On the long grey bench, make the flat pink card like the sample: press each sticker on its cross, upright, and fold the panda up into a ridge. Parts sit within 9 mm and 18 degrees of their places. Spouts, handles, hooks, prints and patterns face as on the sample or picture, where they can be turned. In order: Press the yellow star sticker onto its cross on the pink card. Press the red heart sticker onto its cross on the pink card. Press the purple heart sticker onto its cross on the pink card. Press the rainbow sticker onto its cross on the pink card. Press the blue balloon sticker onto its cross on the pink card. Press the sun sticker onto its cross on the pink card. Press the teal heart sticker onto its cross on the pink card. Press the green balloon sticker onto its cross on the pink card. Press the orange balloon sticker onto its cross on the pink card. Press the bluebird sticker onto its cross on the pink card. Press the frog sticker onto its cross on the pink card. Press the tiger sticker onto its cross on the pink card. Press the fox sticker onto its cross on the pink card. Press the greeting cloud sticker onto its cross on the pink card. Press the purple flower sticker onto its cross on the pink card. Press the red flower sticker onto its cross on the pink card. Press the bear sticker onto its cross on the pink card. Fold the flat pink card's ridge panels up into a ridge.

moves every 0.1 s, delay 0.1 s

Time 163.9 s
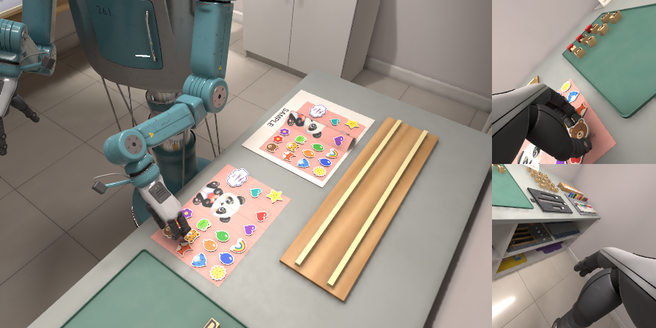C546 R366652418500600500467500405096t515488623i521606624m504606625e351647495 L455688373500600500421500561028t516476624i521433625m504432625e474647450

hold
hold
hold
L500500500t500497500i500502500m500501500
Lt501500500i500501500m500501500
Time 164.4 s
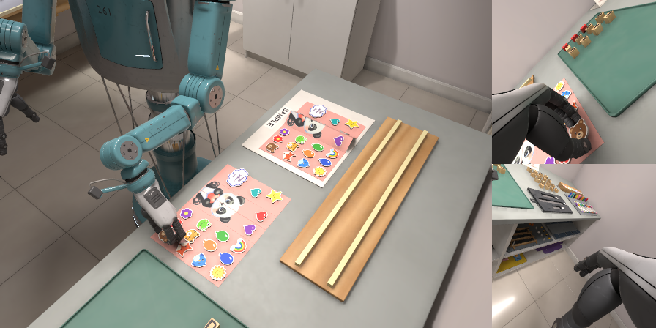C546 R366652418500600500467500405096t515488623i521606624m504606625e351647495 L453690372500600500421500561029t515476624i521433625m504432625e473646450

Lt500501500i500499500m500499500
Lt500502500i500498500m500498500
L499497500t500502500i500497500m500497500
L497493502t500503500i500497500m500497500
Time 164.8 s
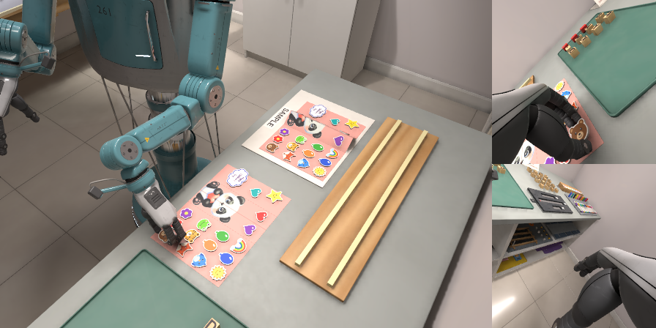C546 R366652418500600500467500405096t515488623i521606624m504606625e351647495 L453690372500600500421500561032t515478625i521431626m504431626e473646450

L491494507t500504500i500494500m500494500
L486498511t500503500
L489502508t500501500
L495505504
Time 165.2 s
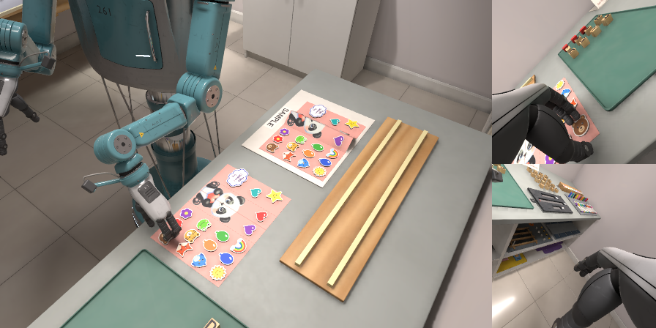C546 R366652418500600500467500405096t515488623i521606624m504606625e351647495 L449688375499600500421500561041t515482625i521426626m504425626e471647451

L498507502
L499507501
L500506500500500500500
hold
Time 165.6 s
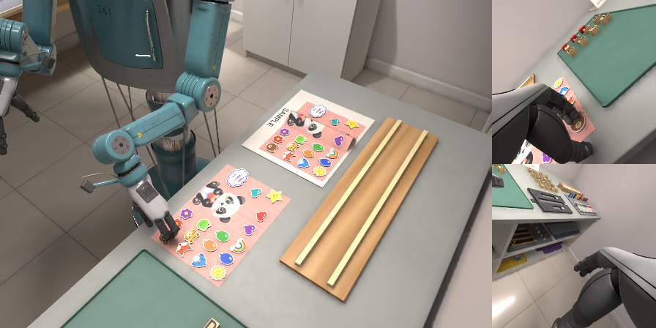C546 R366651419500600500467500405096t515488623i521606624m504606625e351647495 L448690376500600499421500561042t515482625i521425625m504424625e470647452

Li501499500
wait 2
Rm500499500
Ri498500500m500485500
Ri496500500m500453485 Li500499500
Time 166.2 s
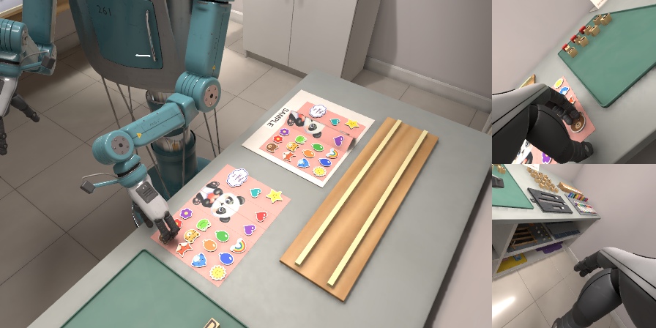C546 R366652419500600500467500405096t515488623i521606624m504606625e351647495 L449690376500600499421501561042t515482625i521425625m504425625e470647452

Ri495500500m501445465
Rm502457453
Ri498500500m502481463 Li500498501
hold
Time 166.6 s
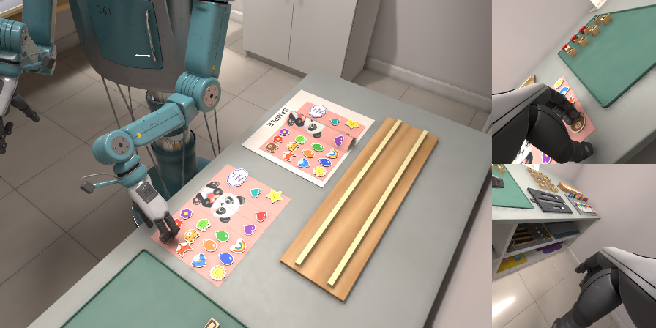C546 R366652419500600500467500405072t515488623i516604624m505546586e351647495 L449690376500600499421501561042t515482625i521425625m504425625e470647452

hold
hold
R511511499498496501500t500505501i499495501e492500507 L500501501t500505500i500493500m501494501
R523522500496491501500t500511501i499489501e491502514 L501497501501501501500t500511500i500485500m501486500
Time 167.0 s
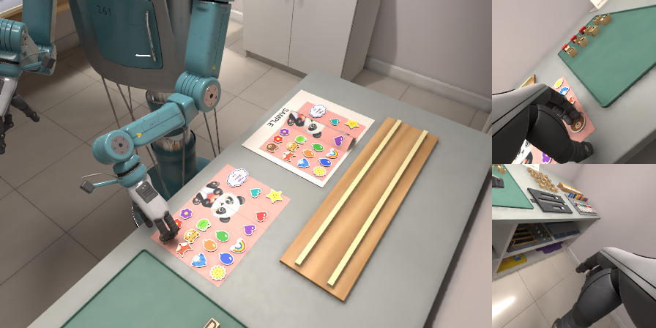C546 R366652418500600499468499405071t515488623i516605624m506543574e351647495 L448690376500600499421501561042t515482625i521425626m504424625e470647452

R540528502494484501500t500512501i500488501e499507519 L509489499501506500500t500516500i500478499m501479500
R554529503492479501500t500511499i500487495e507509520 L518483498501512500500t500518500i500482499m500480499
R563527503490475501500t500511494i500487488 L532485498500521501500t500518499i500489500m499484499e547506505
R566523502489473499500t500512486i501487483 L542489498500529501500t500516498i500490499m499489500e566504509
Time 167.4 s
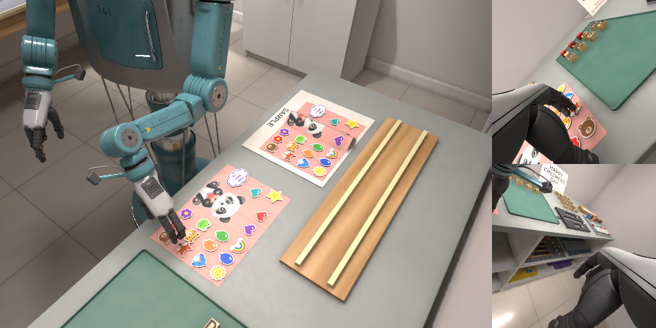C546 R385664419499599490493490401048t515502624i515588623m506543574e350649502 L453685375500600500429500571082t515500625i521402625m505402625e475648453

R568518502488473498500t500511484i500496492 L549495498500535500500
R568515502488473497500t500504491i501497494 L551498497500537500500m500497500
R567513503489473496500t499501497i499500499 L552500497500537500500t500501500
R566512502490472495500t500504500i500496498m500500499 L552500497500537500500
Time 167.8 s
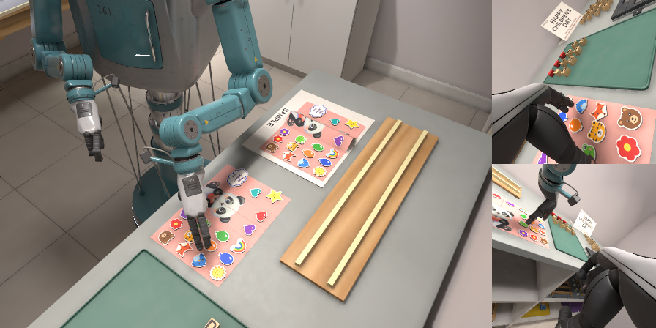C546 R413671419508596475530473408032t516514609i516579610m506543574e354651505 L474683374500600500473500596096t515513623i521394624m504394625e504648457

R565517501490472494500t500502498i500500499m500501500 L552503497501537500500
R564524500491473493500t500503500i500497499m500500499 L551505497501536501500
R560533500492475493500t500506499i501493497m500500497 L548508497500533501500
R553538500493478493500t500500499i500499500m500500501 L543510497500529501500
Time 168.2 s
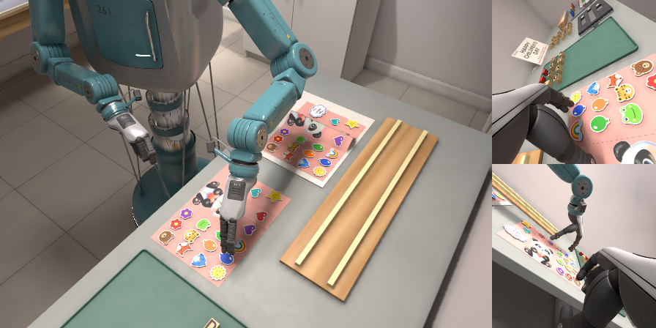C546 R442680419527591469560459431028t515517609i516576608m506544574e358650499 L496684373500600501526499597096t515512623i521394624m504394625e532634461

R538533500495484494500t501498498i500503500m500500501 L533509497500522501500
R524524498497490496500 L521506498500514500500
R511512498499495498500 L509504500500507500500
R503504499500498499500
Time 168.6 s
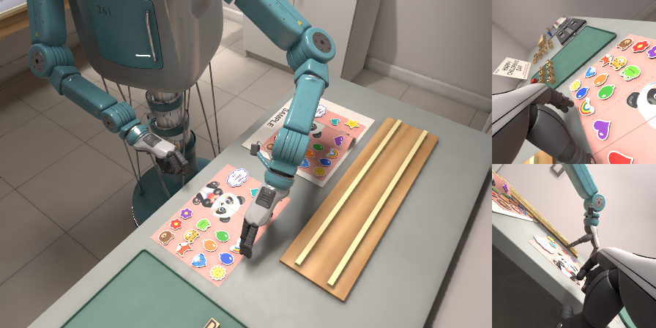C546 R457692419539587470569451447029t516516607i516577608m506543574e364646488 L508687372500600500552500586096t515512623i521394624m504394625e541623458

R500500500
hold
L500500500
R501501499 L500503500
R503502497 L500507500
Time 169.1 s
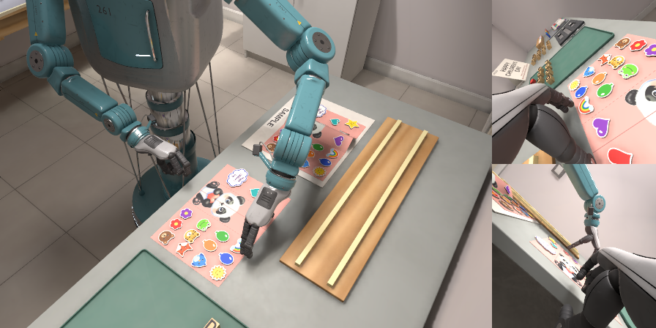C546 R457692419540587470570450448030t516516607i516578608m506543574e364645486 L508688372500600500553500585096t515512623i521394624m504394625e541623458

R506504495 L499509500
R509506493 L500507500
R511507492 L498505501
R511507492 L495502504
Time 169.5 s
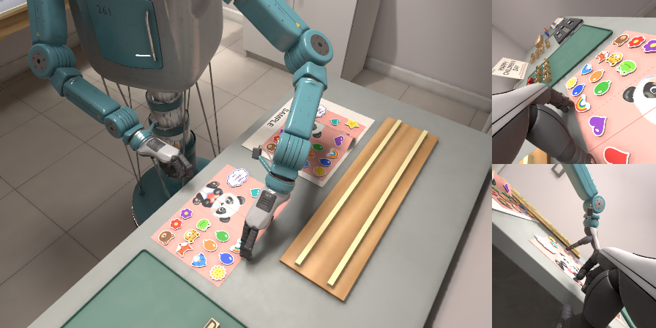C546 R459694417540587470569450448030t516516607i516578608m506543574e367644484 L508691372500600500553500585096t515512623i521394624m504394625e540624458

R509506493 L491501507
R506504495 L487501510
R504502497 L484500512
L483500513
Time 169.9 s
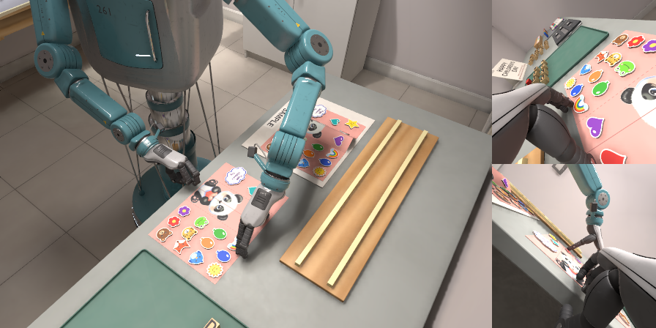C546 R463696414540587470570450448030t516516607i516578608m506543574e373642481 L504691375500600500552500585096t515512623i521394624m504393625e540625460

L483500512
L483501512
L483500512
L484500512
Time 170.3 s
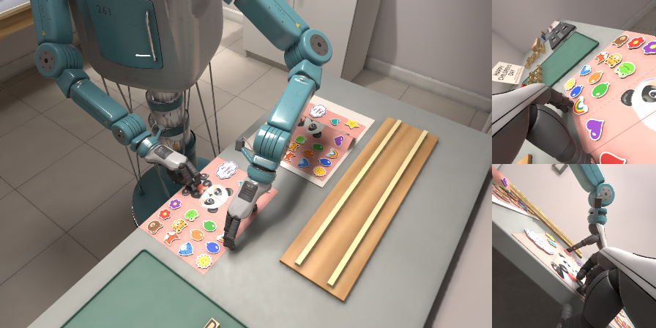C546 R464697414540587470570450448030t516516607i516578608m506543574e374642480 L497691380500600500552500585096t515512623i521394624m504393625e540626463

L487500510
L490501507
L494501504
hold
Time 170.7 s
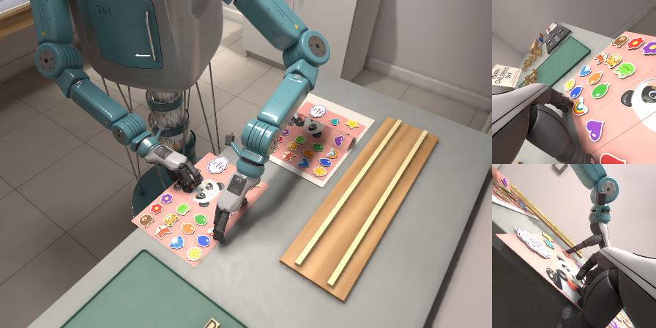C546 R464697414540587470570450448030t516516607i516578608m506543574e374642480 L492691384500600500552500585096t515512623i521394624m504394625e539628465

hold
hold
L501496500
R501500501 L501493501
R502500501 L496492506500501500500
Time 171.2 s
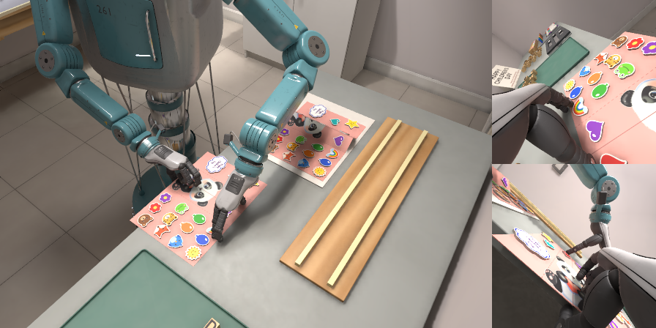C546 R464697414540587470570450448030t516516607i516578608m506543574e374642480 L491691385500600500552500585096t515512623i521394624m504393625e539628466

R502500501 L490493514500502500500
R501500501 L483496524500503500500
R501500501 L478499532500504500500
L476500535500504500500
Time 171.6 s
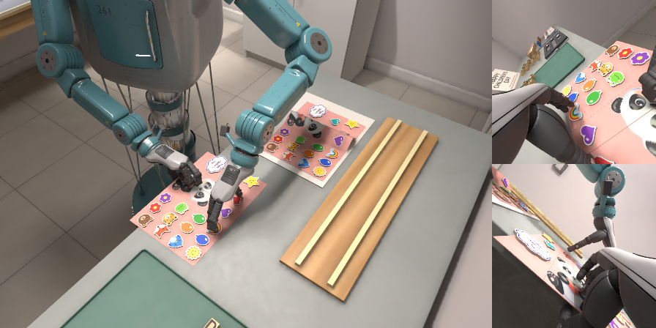C546 R464697414540587470570450448030t516516607i516578608m506543574e374642481 L487688390500600500555500584096t515512623i521394624m504394625e541627469

L478500532500503500500
L483504525500503500500
L488507517
L494508509
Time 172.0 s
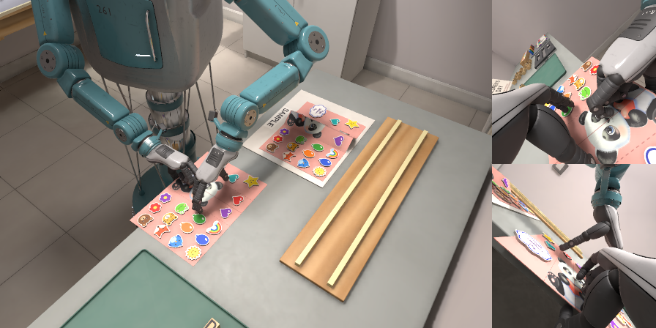C546 R464697415540587470570450448030t516516607i516578608m506543574e374642481 L478688403500600500559500581096t515512623i521394624m504394625e541630476

L498507502
hold
hold
hold
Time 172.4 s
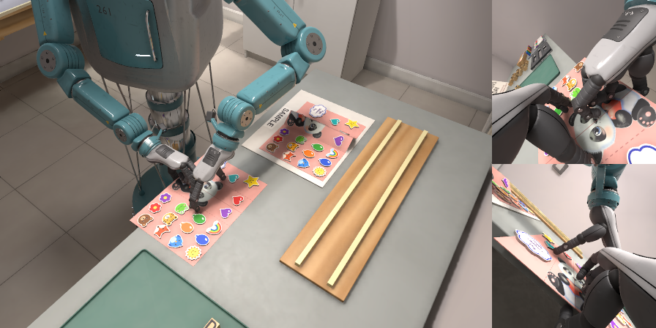C546 R464697415540587470570450448030t516516607i516578608m506543574e374642481 L477691406500600500559500581096t515512623i521394624m504394625e539631478

R500495501 Lt500493501i500505501m500506500
R500490501 Lt500487501i500511501m500512500
R500487501 Lt500487501i500512501m500513500
R500486500 Lt500489501i500512500m500513501
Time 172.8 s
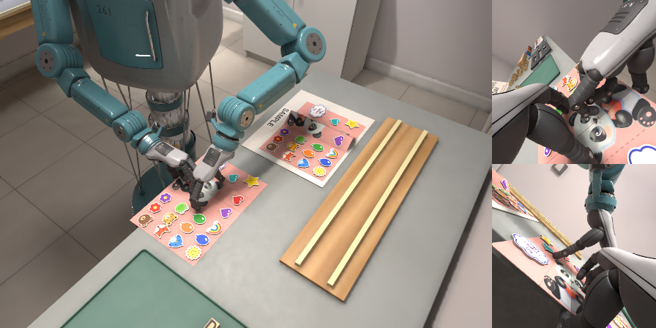C546 R464694415540587470570450448030t516516607i516578608m506543574e373642482 L477691405500600500559500581089t515505624i521403625m504401625e539631478

R500486500e492498496 Li500512500m500513501
R500487500t499501500 Li500511500m500513500
R501490500 Lt500496498i500512500m500508500
R500492499 Lt500491499i500512500m500497500
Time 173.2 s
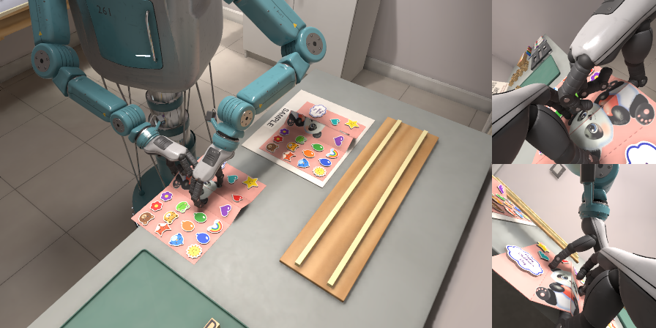C546 R464689415540587470569450448030t516515608i516578608m506543574e371642481 L477691405500600500559500580070t515499625i521416625m504413625e540631478

Rt499501499 L501502501t500489500i500499500
Lt500496501i500502500m500502500
R499501501 Lt500496500i500504499m500507499
R499502502 Lt500497500i500507499m500508499
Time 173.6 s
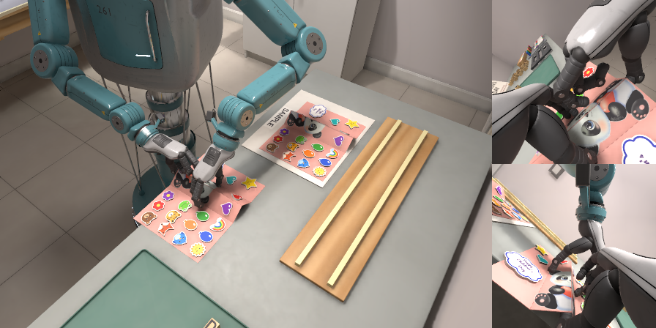C546 R464688415540587470569450448030t516516607i516578608m506543574e370642481 L477691406500600500559500581063t515493625i521419626m504412626e540631478

R496503503t500501499
R492505506 Lt500496500m500502500
R488504509 Li500505500
R486502510t500499500
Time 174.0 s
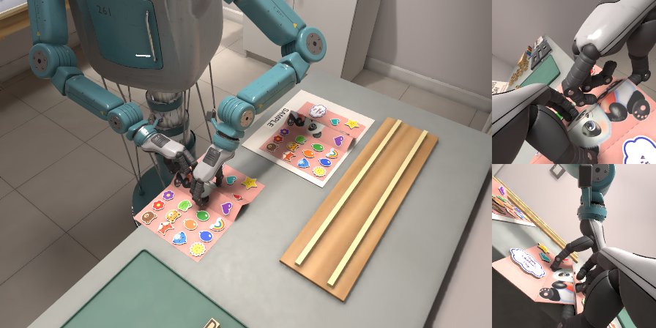C546 R462689417540587470569450448029t516517607i516578608m506543574e368643482 L477691405500600500559500581059t515493624i521420625m504418625e540631478

R490501507
hold
Lm500501500
hold
hold
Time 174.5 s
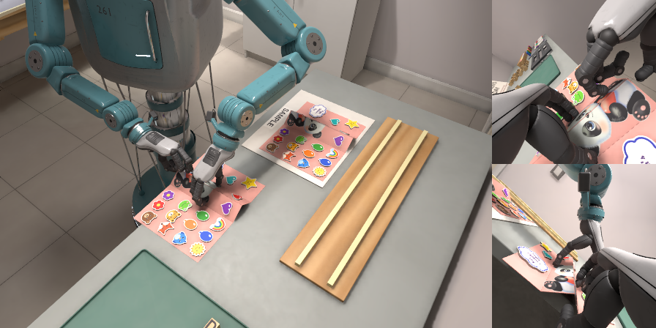C546 R459689419540587470569450448029t516516607i516578608m506543574e364644485 L477691405500600500559500581059t515493624i521420625m504418625e540631478

Lt502485500i501507501m500508501
Lt502483500m500507502
Lt502485500
Lt500492500
Lt499497500m499502500
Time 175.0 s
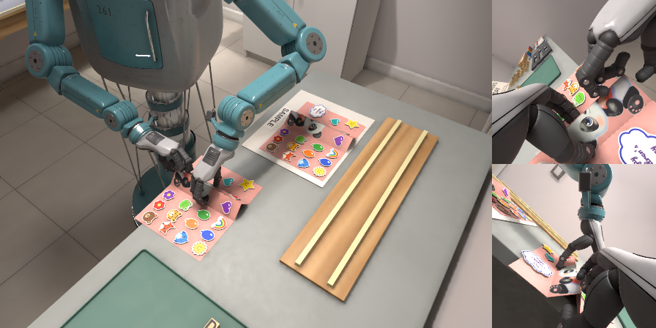C546 R459689419540587470570450448029t516516607i516578608m506543574e364644485 L477690405500600499559501581046t517484625i522423626m504422627e540631478

Lt499498500
Lt499499500i500504500
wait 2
Lt501483499i500510499m500510499
Ri499500499 Lt501482499i500509500
hold
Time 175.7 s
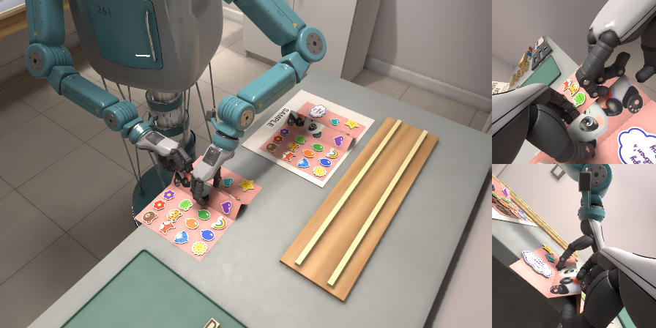C546 R459689419540587470569450448029t516516607i516578608m506543574e364644485 L477690405500600499559501581045t516483625i522424627m504423627e540631478

R500502500500500500500 Lt500487499i500505500m500504500
Rm500500501 Lt500491499
Lt499491499
Ri499499501
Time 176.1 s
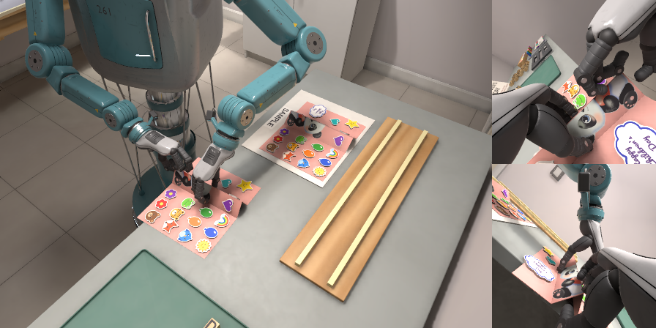C546 R459688419540586470569450448030t516516607i516578607m506544574e364644485 L477690406500600499559501581034t516477626i522428627m503428627e540631478

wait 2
Lt500484496i500511498m501510498
Rm500500501 Lt500480496
Rm500500502 Lt499478495
Lt499479495i500506499m500505499
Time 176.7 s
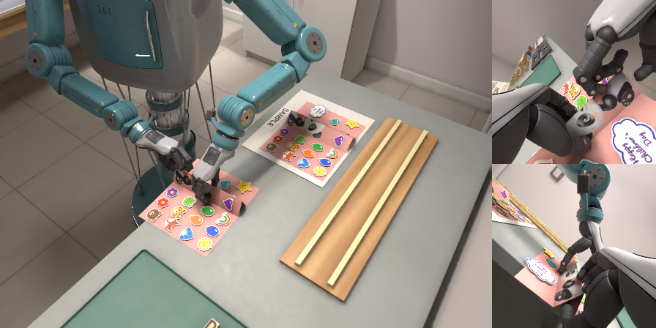C546 R459688419541586470569449449029t516516607i516577608m506544573e364644485 L477690406500600500559500581023t516471625i522433626m504433626e540631478

Lt499479495
Rm500499503
hold
Ri500500499
hold
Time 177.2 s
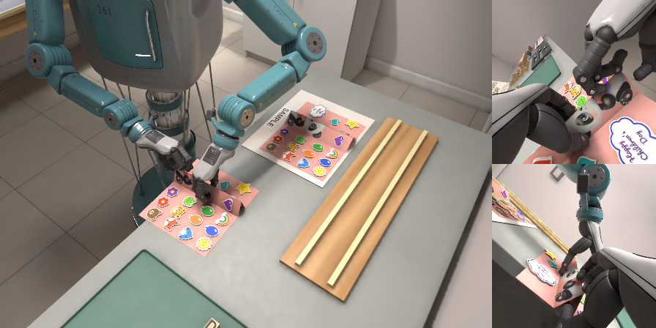C546 R459688419540586470569450449029t516516607i516577608m506543574e364644485 L477690406500600499559500581022t515469626i522432626m504432627e540631478

hold
R497504501 L502504498
R495501503 L504504497
R492498505 L507503495
R491495506m500499500 L510503493
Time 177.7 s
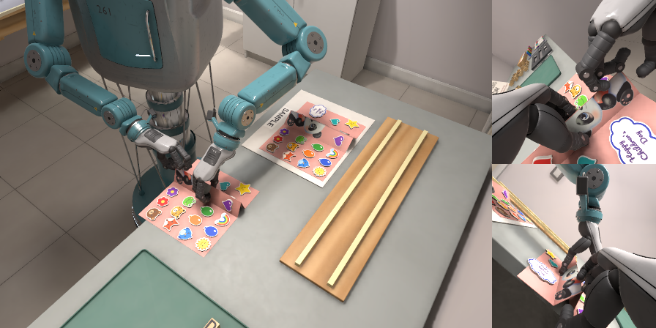C546 R457688420540587470569450448029t516516607i516577607m506543576e363645485 L477690405499600500559501580022t516468626i522431627m504431627e540631477

R491491507m500500499 L510504493
R490491507m500500498 L510504493
R489491507 L511503493
R490491507 L511503493
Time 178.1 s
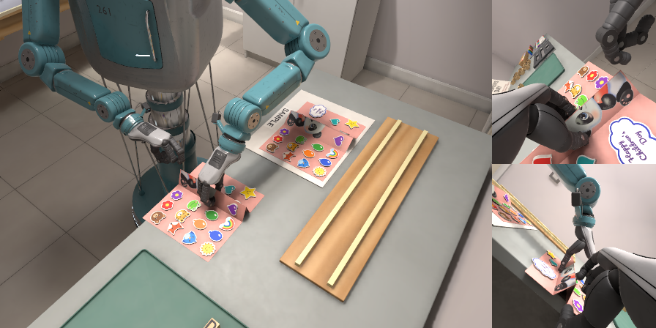C546 R453684423540587470569450448029t516516607i516577607m506543575e358645488 L481690402499600500559501580022t515467626i522431627m504431627e542629476

R490492507 L510503494
R491492507 L510503494
R493494505 L510503493
R496496503 L511503493
